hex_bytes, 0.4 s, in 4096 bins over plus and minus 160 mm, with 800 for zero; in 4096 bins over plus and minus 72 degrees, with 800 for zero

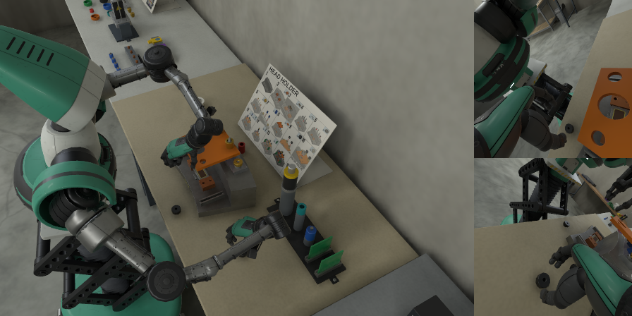R 9 1112 634, -1 100 0, -83 -1 56, 52, tips 15 13 124, 24 80 125, 6 80 125, -10 40 66, -22 39 60. L -187 962 853, -1 100 -2, 98 1 -18, 56, tips 15 -10 124, 23 -81 125, 6 -81 125, -10 -40 66, -21 -39 59. Base. Camera 1168, 0 74 67, 100 1 0

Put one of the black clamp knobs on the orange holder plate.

80080080080080080075980080080080080080080080080080080080080080080061670CC6D7FD81FA0C7A58007DC8017FB81E8007FF80C8017F48018047FD80580D800800800
